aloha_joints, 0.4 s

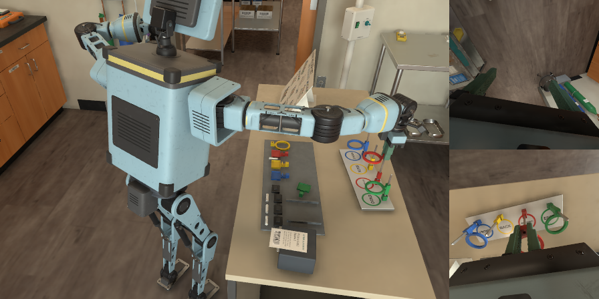R joints 103 73 -95 49 92 -88 -150, 415 -713 155, -1 0 -100, -80 -60 1, 13. L joints 138 79 -113 130 91 -101 52, 337 401 245, 8 22 -97, -6 97 21, 110. Torso joints 500. Base. Camera -784 -903 992, 62 50 -60, 62 -79 -1
[2.401, 1.371, -1.979, 2.267, 1.584, -1.767, 0.901, 1.00, 1.805, 1.271, -1.652, 0.861, 1.607, -1.537, -2.620, 0.11, 0.500, 0.000, 0.000, 0.000]

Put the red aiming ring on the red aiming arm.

[2.400, 1.371, -1.979, 2.267, 1.584, -1.767, 0.901, 1.00, 1.728, 1.273, -1.651, 0.866, 1.634, -1.461, -2.617, 0.00, 0.500, 0.000, 0.000, 0.000]
